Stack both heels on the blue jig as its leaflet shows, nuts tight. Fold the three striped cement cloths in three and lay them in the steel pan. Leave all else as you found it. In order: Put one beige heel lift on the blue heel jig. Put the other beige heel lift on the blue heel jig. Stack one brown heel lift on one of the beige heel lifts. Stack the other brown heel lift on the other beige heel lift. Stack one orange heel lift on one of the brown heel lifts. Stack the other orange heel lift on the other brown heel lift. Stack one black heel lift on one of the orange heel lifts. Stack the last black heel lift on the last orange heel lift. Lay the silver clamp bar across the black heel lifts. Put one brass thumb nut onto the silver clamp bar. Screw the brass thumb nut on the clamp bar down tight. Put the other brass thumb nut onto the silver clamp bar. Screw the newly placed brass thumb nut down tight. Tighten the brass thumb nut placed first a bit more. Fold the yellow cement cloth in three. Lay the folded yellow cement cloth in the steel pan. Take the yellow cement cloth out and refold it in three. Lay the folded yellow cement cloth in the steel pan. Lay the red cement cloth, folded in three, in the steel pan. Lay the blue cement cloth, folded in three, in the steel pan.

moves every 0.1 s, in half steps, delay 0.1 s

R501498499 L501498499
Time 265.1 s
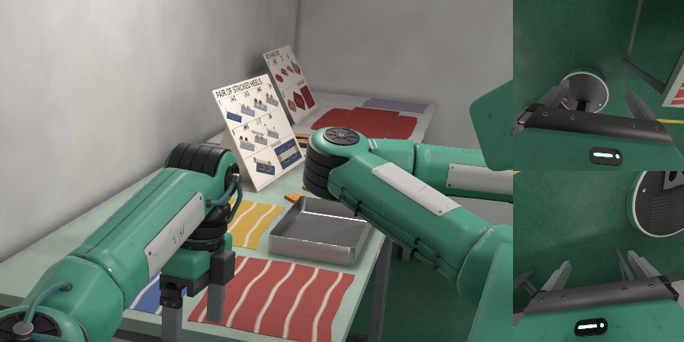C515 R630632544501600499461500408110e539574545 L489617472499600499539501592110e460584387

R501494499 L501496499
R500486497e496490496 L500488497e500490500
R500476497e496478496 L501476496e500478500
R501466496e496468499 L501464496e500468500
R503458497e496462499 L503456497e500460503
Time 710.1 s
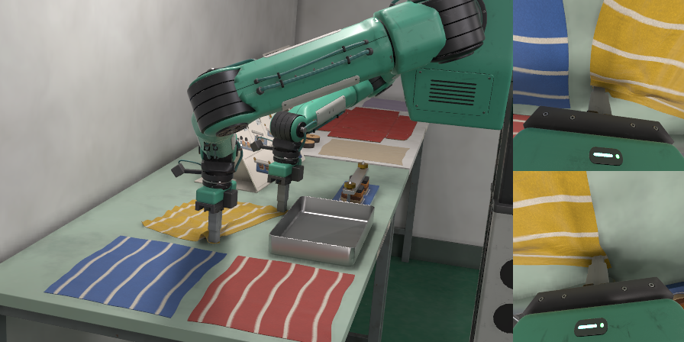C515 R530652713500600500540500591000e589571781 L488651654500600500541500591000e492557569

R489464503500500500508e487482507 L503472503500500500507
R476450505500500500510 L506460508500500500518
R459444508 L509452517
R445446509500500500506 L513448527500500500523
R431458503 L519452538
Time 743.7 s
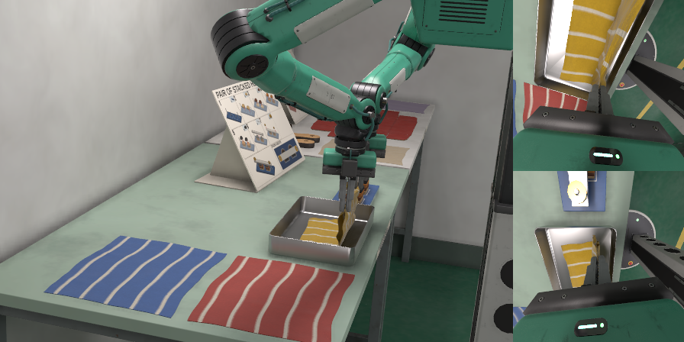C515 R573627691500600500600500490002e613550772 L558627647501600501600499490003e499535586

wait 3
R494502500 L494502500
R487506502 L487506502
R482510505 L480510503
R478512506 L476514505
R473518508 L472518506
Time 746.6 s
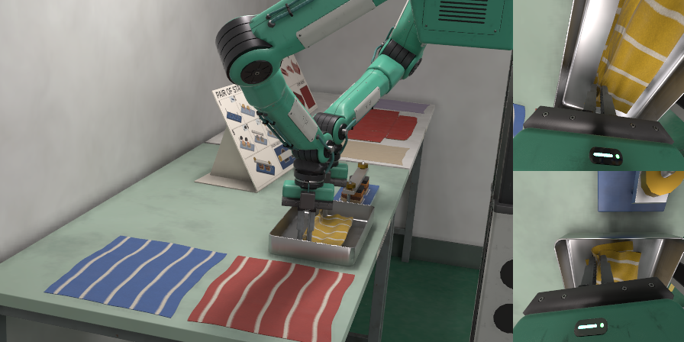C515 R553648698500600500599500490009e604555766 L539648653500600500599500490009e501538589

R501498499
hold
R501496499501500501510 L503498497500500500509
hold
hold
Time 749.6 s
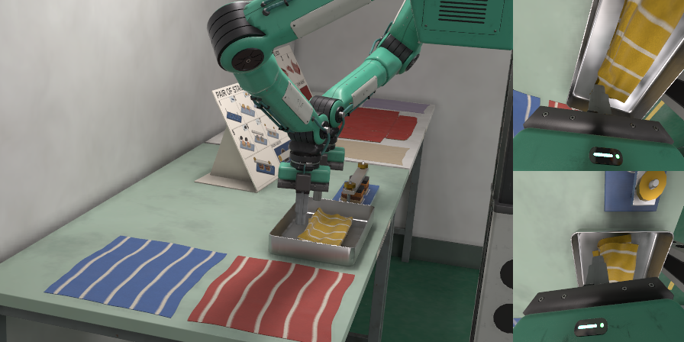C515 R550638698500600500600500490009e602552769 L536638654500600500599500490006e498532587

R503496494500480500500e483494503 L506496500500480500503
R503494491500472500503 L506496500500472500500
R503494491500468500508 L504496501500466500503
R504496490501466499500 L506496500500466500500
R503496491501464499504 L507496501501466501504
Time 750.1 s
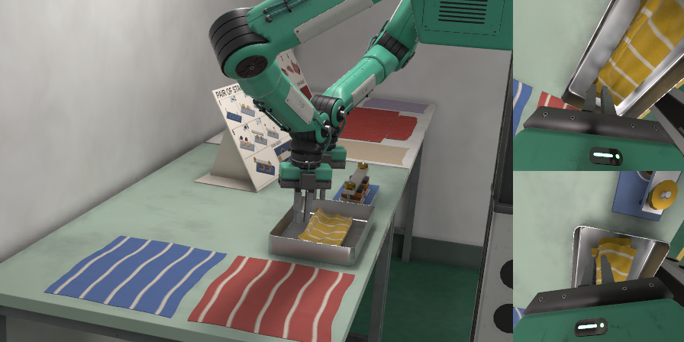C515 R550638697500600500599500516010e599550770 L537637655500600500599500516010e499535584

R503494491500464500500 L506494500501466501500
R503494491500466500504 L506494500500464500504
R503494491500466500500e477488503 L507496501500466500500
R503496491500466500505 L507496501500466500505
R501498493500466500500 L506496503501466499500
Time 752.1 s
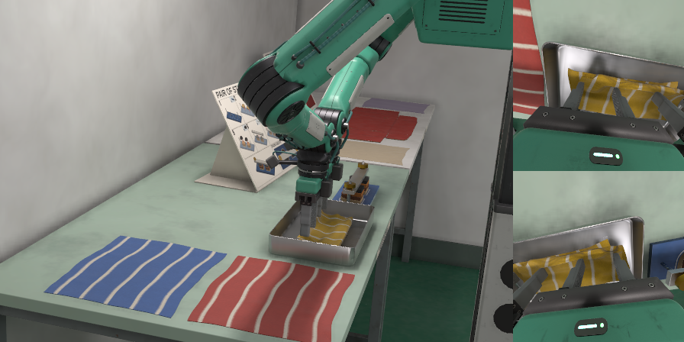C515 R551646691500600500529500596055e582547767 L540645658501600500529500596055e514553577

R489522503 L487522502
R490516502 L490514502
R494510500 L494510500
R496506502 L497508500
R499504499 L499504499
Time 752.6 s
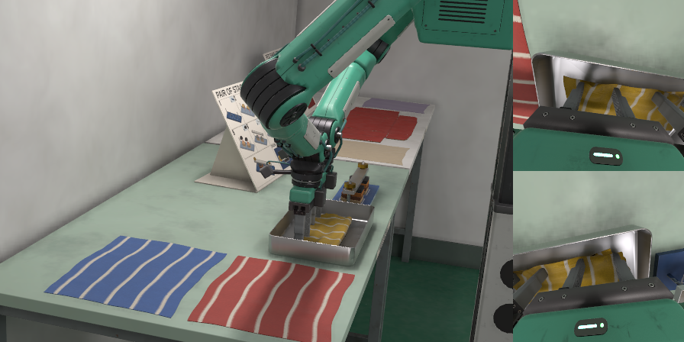C515 R548650692500600500529500596055e582548765 L537650658501600500529500596055e514554578

hold
hold
hold
R501486499 L500488497
R501470499 L501474496e495496487
R503452500 L503456494
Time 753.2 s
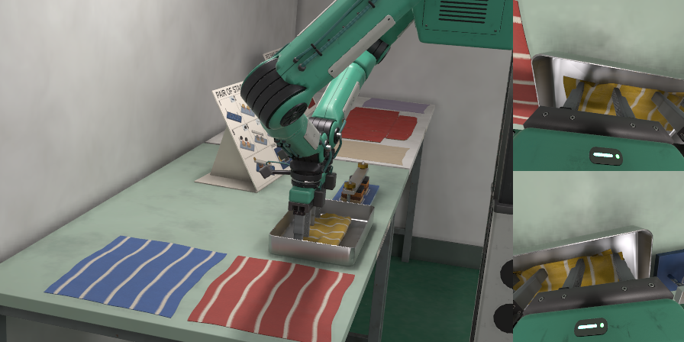C515 R548649692500600500529500596055e582547766 L537648658500600500529500596055e514553577

R506440500500500500497 L505442491501500501497
R508432500e498470526 L504432490
R513432501500500500496e498470526 L508432486500500500497
R514432502 L509432484
R514432502500500500497 L512432484499500499496
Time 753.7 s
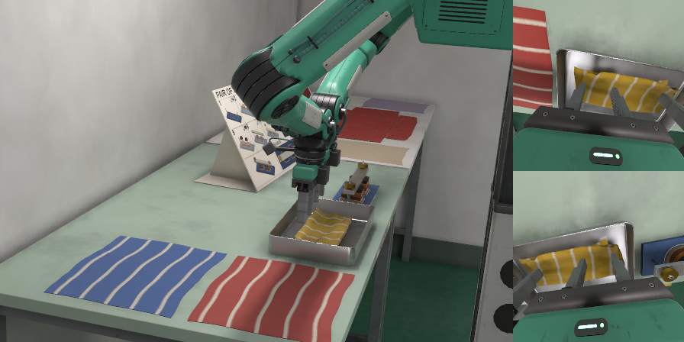C515 R549634692500600500529500596048e582541772 L538634656500600501529499596049e510549573

R514432502 L512432481
R516434504 L514436483
R513448501 L511448486500500500500
R508464500 L507462490
R504482501 L503482494
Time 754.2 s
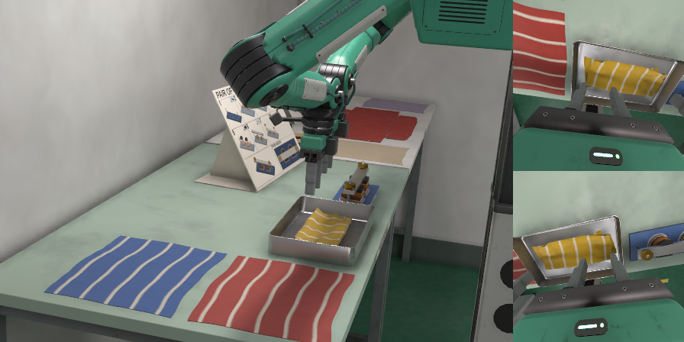C515 R553616694500600500529500596045e585535778 L541616652500600500529500596045e505543568

R503492500 L501494499
R501498499e492494500
hold
hold
hold
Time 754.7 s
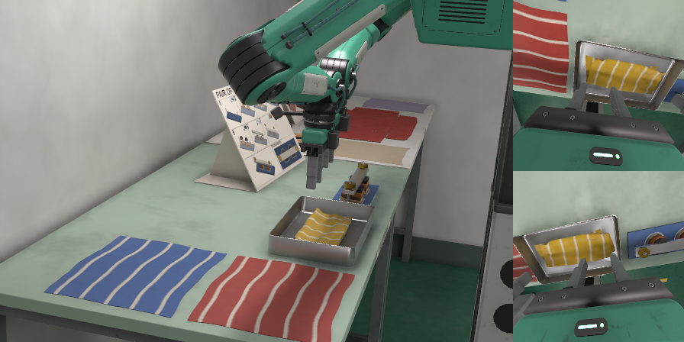C515 R553615694500600500529500596045e584534778 L541615652500600500529500596045e505542568

L503498497
B500504500
B501514501
B501528502
B501541502
B502552503
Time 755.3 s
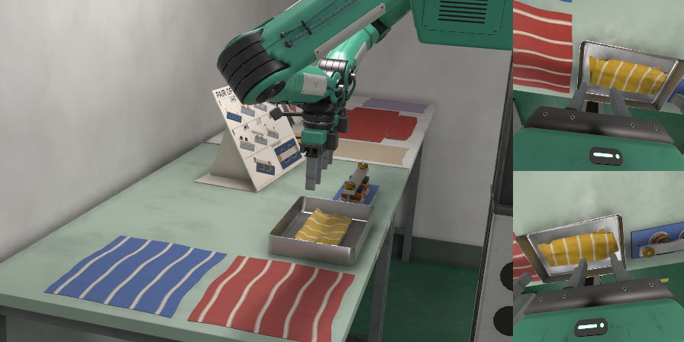C515 R551615687500600500529501596045e580534767 L539615645500600500529500596045e502542556

B503558504
B502560504
B502556503
B502549503
B502538502
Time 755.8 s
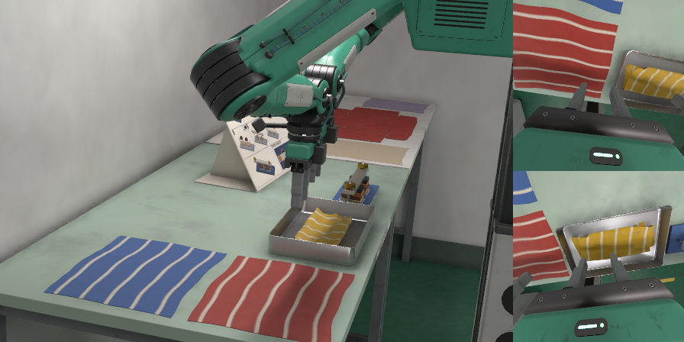C515 R541615656500600500528500596045e570534739 L529615613500600501527499596045e494542527

B501525502
B500512501
hold
hold
hold
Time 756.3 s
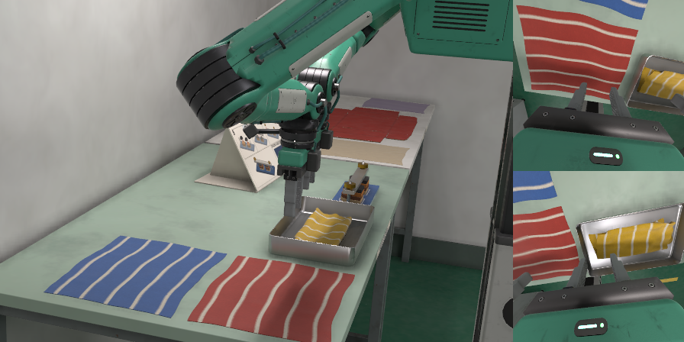C515 R538615648500600500527500596045e568534732 L527615605500600500527500596045e493542521

hold
hold
hold
hold
hold
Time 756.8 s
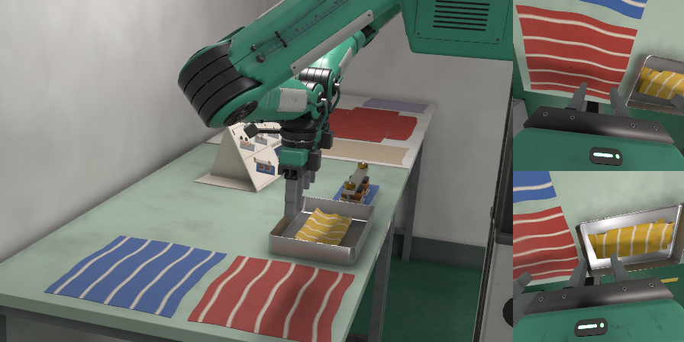C515 R538615647500600500527500596045e568534732 L527615604500600500527500596045e493542520

R488502486 L508504488
R471506470 L515510473
R451510450 L523516456
R439514439500502500500 L527520446500502500500
R433514434 L531522441
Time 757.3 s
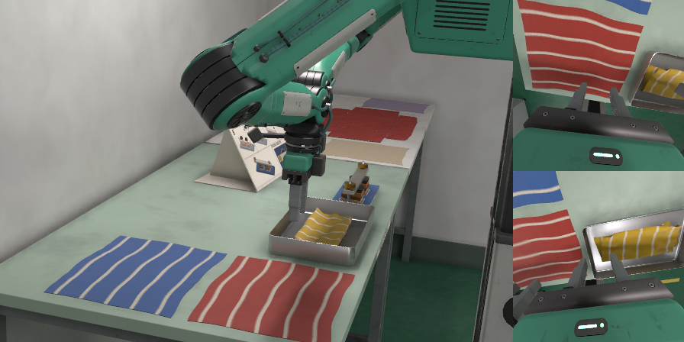C515 R531617641500600500527500596045e559539724 L530617599500600500527500596045e495543514

R432514435e436522437 L532522443
R433514437e439518434 L532522443
R436516437e446518432 L531522444500502500500
R443520432500502500500e451520429 L527524448
R449524429 L521526454
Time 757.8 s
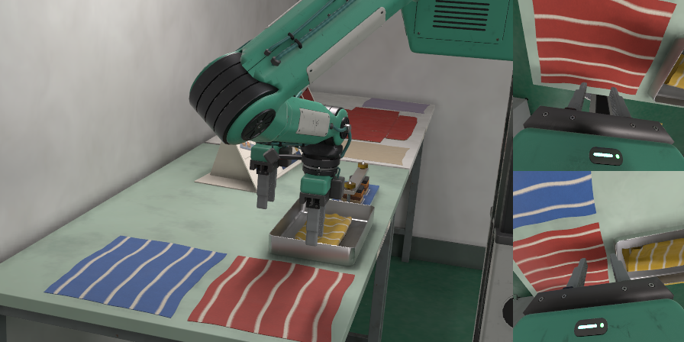C515 R514621625500600500528500596045e546544710 L537623585500600500528500596045e498544504

R460526426 L512526461
R470530422499500501500 L506528467
R475534421 L506530470
R474534420 L505530472
R474532423 L505528472500500503500
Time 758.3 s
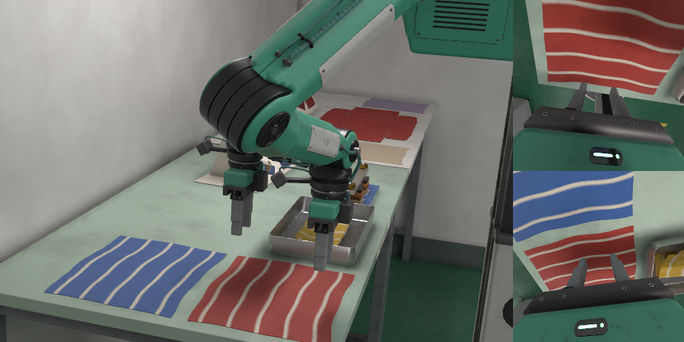C515 R503629605500600500529500596045e537550689 L540631575501600500528500596045e502545496

R474532423 L505528472
R474532423 L505528472
R475532424 L502528472
R480526440 L504522479
R486518457 L504516484
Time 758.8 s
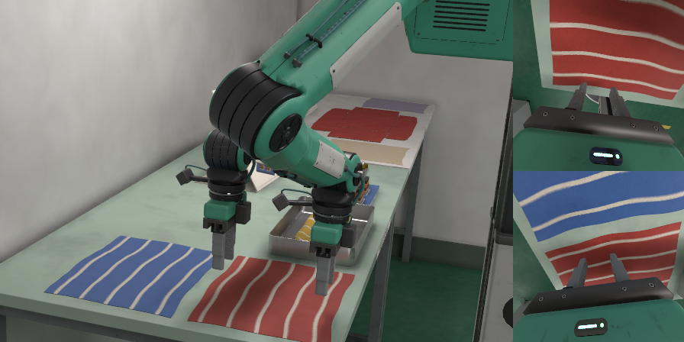C515 R495639582500600500529500596045e533554661 L541640566499600500528500596045e506545490

R495508479 L504506493
R500500494 L504500498
hold
hold
hold
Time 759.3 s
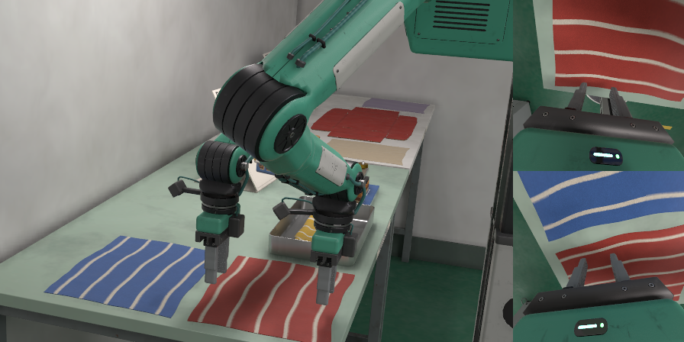C515 R493641578500600500529500596045e532554657 L541641565500600500528500596045e507545490

hold
L502498504
hold
hold
hold
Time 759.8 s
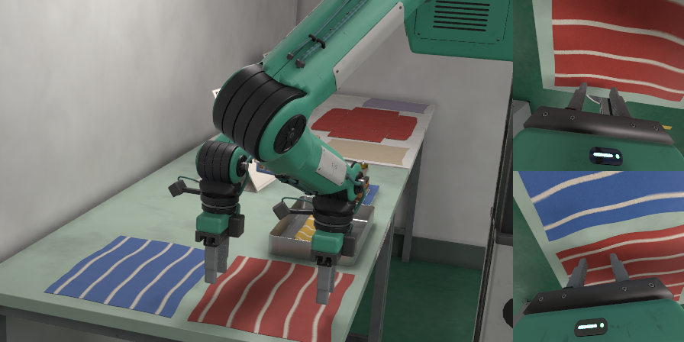C515 R493641577500600500529500596045e532554657 L541641565500600500528500596045e506545490

hold
R503518503 L502516504
R504536504 L500534506
R506546505 L499542507
R504542504 L497538509
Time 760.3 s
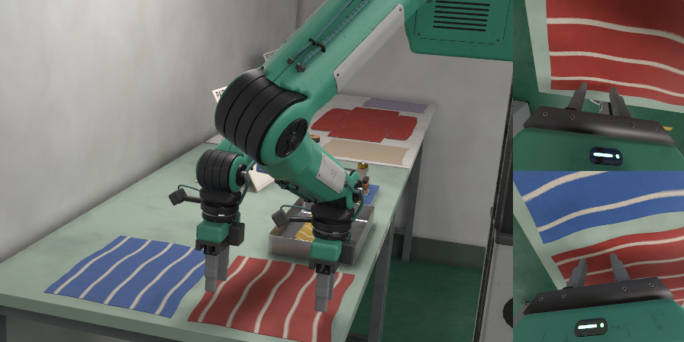C515 R494648578500600500529500596045e534556655 L541647566500600500528500596045e507548492

R506532503 L500528506
R503516503 L503514503
R501506501 L503508500
R501508501500500500497 L501506501
L501504501500500500497
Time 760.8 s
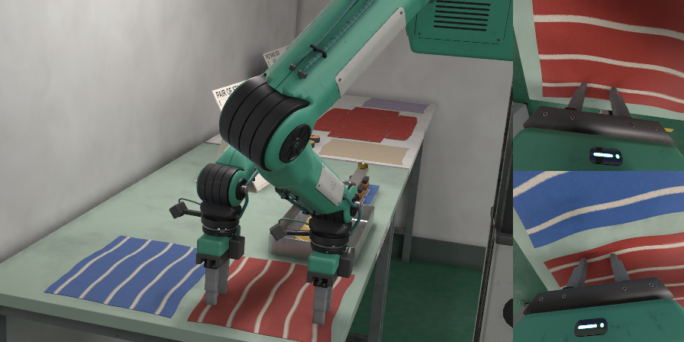C515 R494652578500600500529500596044e535557652 L541651566499600500528500596045e508549494

L501504501500500500496
L500504500
hold
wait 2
R502506504500500500494 L500504500500500500495
R502502504500500500490 L500502500500500500490
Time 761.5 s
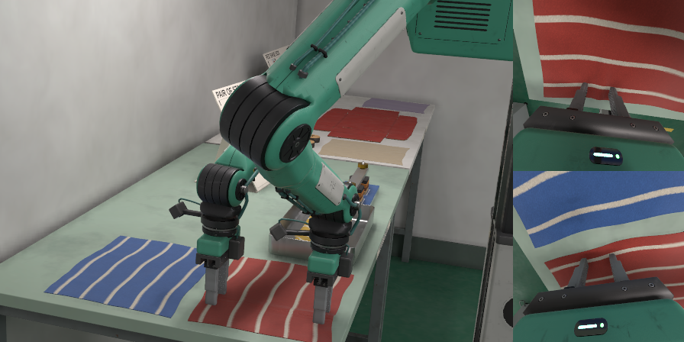C515 R494652578499600500528500596039e535557652 L541651567500600500528500596037e508549494

R503502503500500500490
R503502503 L501502499500500500497
R503502503501500499497
hold
hold
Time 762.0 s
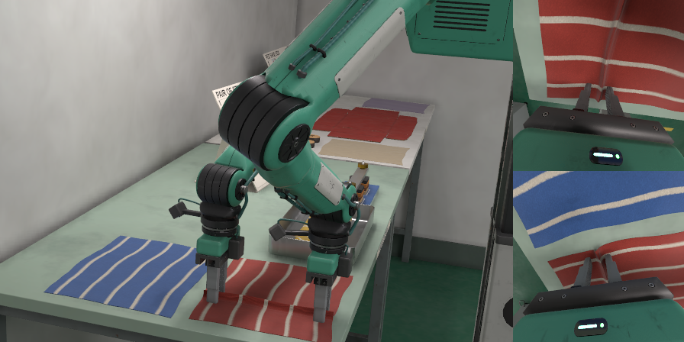C515 R494652578500600500528500596026e535557652 L540651566500600500528500596028e508549494

hold
R503502503500500500495 L501502501500500500494
hold
L501502501499500501497
hold
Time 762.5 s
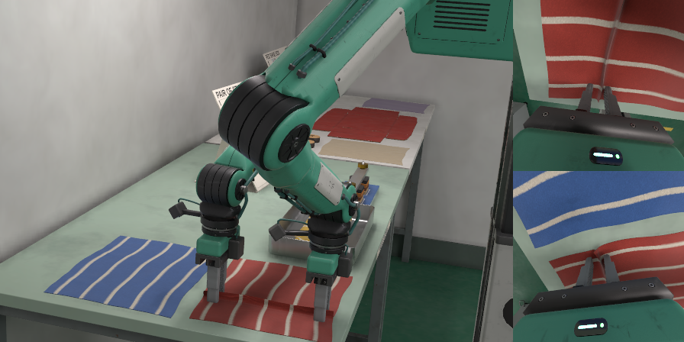C515 R494652578500600500528500596021e535557652 L540651566500600500528500596020e508549494

R503502503500500500493 L503502500500500500495
hold
hold
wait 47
R503502503500500500494 L501502501500500500494
hold
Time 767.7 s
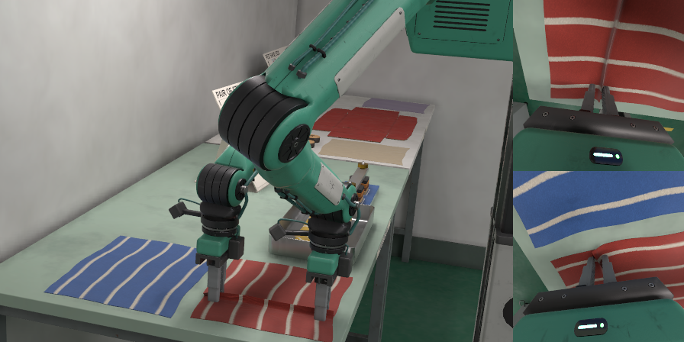C515 R494652578500600500528500596008e535557652 L540651566500600500528500596014e508549494

hold
hold
R503502503500500500495 L501502499499500501495
hold
hold
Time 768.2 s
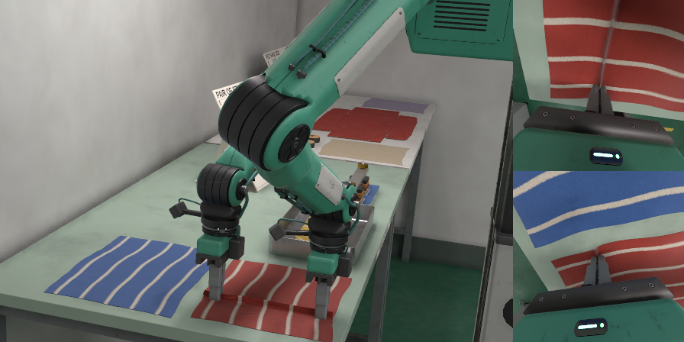C515 R494652578499600500528500596002e535557653 L540651567500600500528500596003e508549494

hold
hold
R503502503501500499490
hold
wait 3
R503490506 L503492503
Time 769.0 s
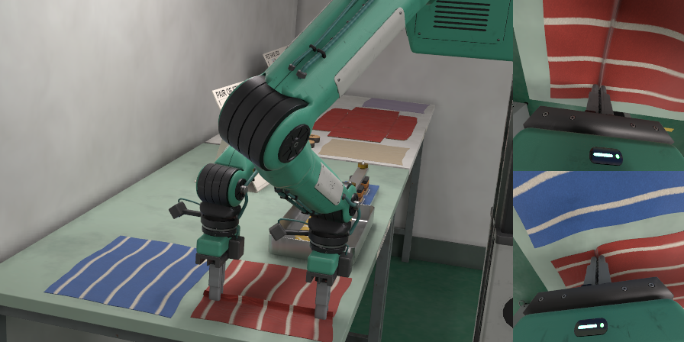C515 R494652578500600500528500596002e535557652 L540651566500600500528500596003e508549494

R503478508 L503478506
R502460510 L505462510
R503448514 L505452513
R505444513 L506446514
R505444515 L507444515
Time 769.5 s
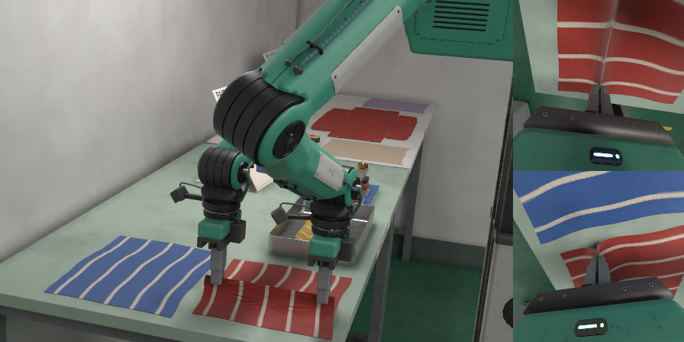C515 R494642581500600500528500596002e533555660 L541642569500600500529500596003e506547493

R505442515 L507444515
R503442517500502500500 L505444515500502500500
R503440520 L505440515
R506438522 L506440517
R508436524500502500500 L508438518500502500500
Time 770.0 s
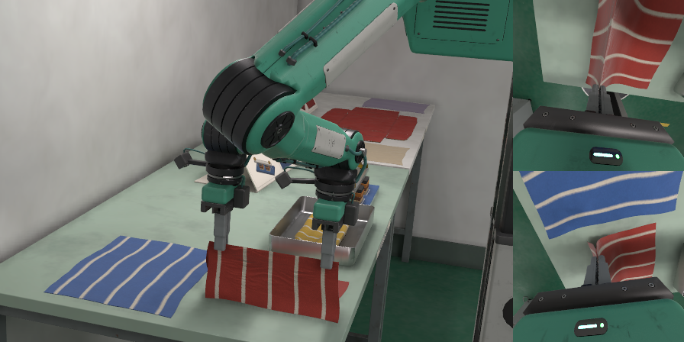C515 R495626585500600500529500596002e530551670 L542626573500600500529500596003e502543494

R506436522 L506438520
R506438522 L506438520
R506436522500502500500 L505438518500502500500
R506436522 L506438517
R506436522e487472529 L506438517
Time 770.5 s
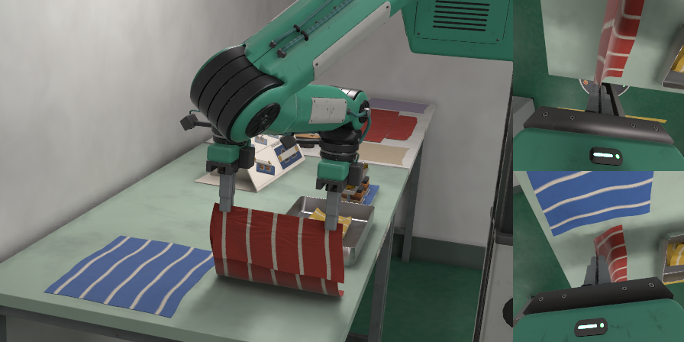C515 R496609591499600500531500595002e528545680 L543609577500600500531500595003e498540498

R508436524501502499500 L508438518500502500500
R508438524 L506440520
R511446529499506499500 L505446521499506499500
R514454541500510500500 L503454523499510499500
R518464553500514500500 L502464527500514500500
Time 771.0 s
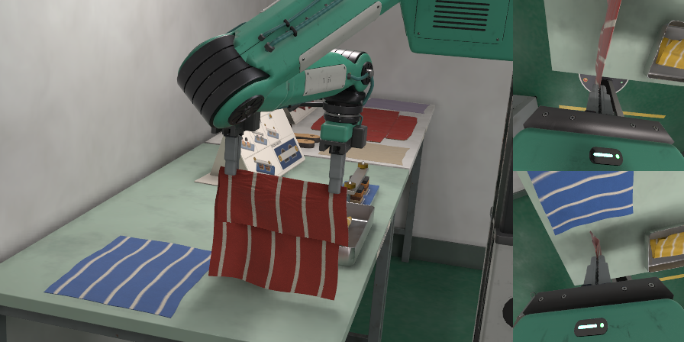C515 R498596598500600500534500594002e527540686 L543596581500600500534500594003e494538503

R521472562500516500500 L502472530500516500500
R523476563500518500500 L501476531500518500500
R523476563501518499500 L501476531499520501500
R523476563501518499500 L502476530500518500500
R523476563500520500500 L501476528500518500500
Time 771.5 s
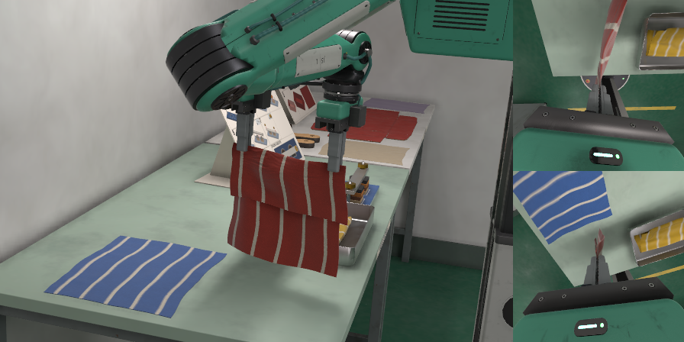C515 R504588616500600500550500587002e535538704 L543588590500600500550500587003e488535516

R523476563500520500500 L501476528500520500500
R523476563500518500500 L499476530500520500500
R524480562501520499500 L499480533500520500500
R527486562501522499500 L498486534500522500500
R530494561500524500500 L495492537500524500500
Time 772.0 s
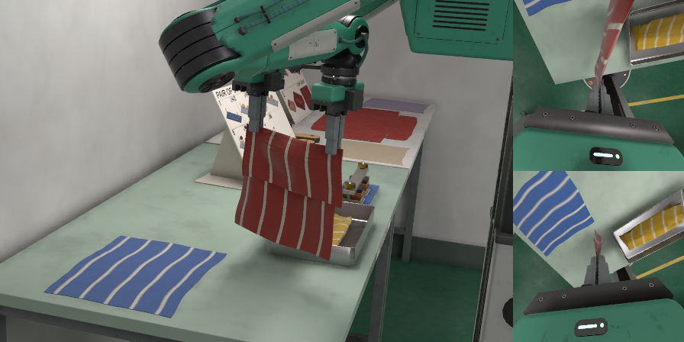C515 R509583631500600500564500577002e544535716 L543583597500600500564500577003e485531525

R530498561500526500500 L494496538501526501500
R531498560500526500500 L493498540501526501500
R533498559501526499500e554480548 L494500538500526500500
R531498560503526500500 L493498540500526500500
R531500560501526501500 L491498538500526500500
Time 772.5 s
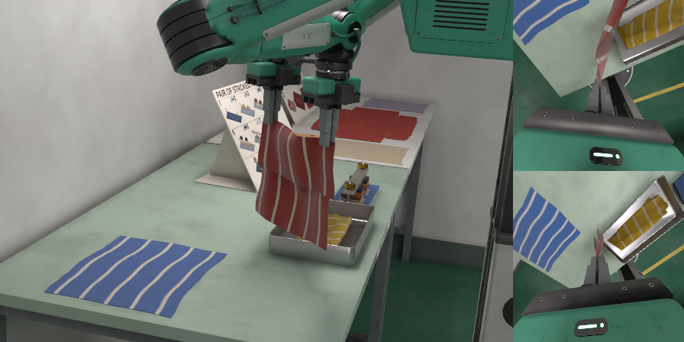C515 R517582650500600500582500558002e562530732 L540582609500600500582501558003e482526538

R531500560500526500500 L491498538503526500500
R531498560500526500500 L493498540503526500500
R531498560500528500500 L493500537500526500500
R533498559500526500500 L493500537500526500500
R531498554500526500500 L493500540501526501500
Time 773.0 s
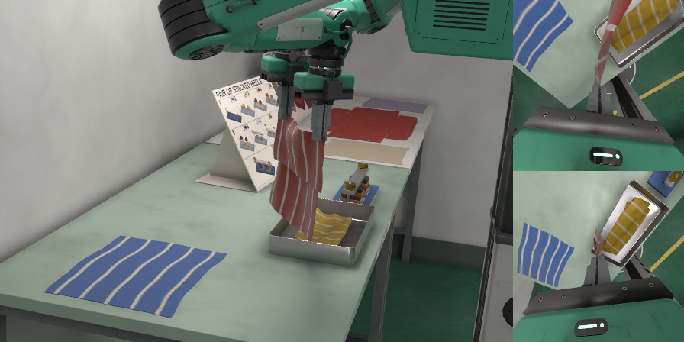C515 R526582666500600499593500536002e580523742 L538582620500600500593500536003e481522548

R530500550501524499500 L493500540501524501500
R530502547501522499500 L493502540500524500500
R530504544501522501500 L491504541500522500500
R528504543501522501500 L493504543501522501500e507498534
R527504542500522500500 L494504544503522500500
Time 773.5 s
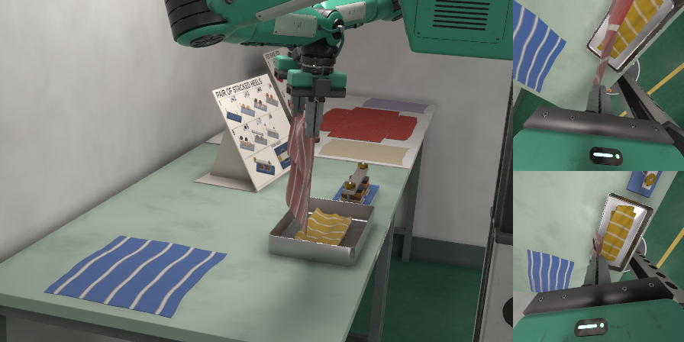C515 R532583678500600500599500517002e592516747 L535583631500600500599500517003e482519556

R528504540500522500500e543458516 L493504543501520499500
R528502540500520500500 L493502543500520500500
R529502542500520500500 L493504543501522501500
R529504542500522500500 L493504543501522501500
R529504542500522500500 L493504543500520500500
